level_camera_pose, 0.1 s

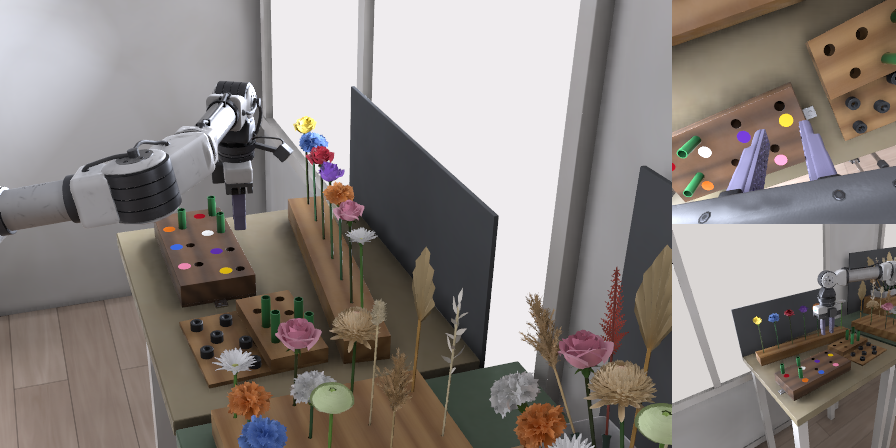R -167 772 1555, 1 100 0, 15 0 -99, 32. Camera 927, 0 45 89, 100 -1 0
R458693639501600500515500401032

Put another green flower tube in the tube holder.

R463696625500600500515500401032
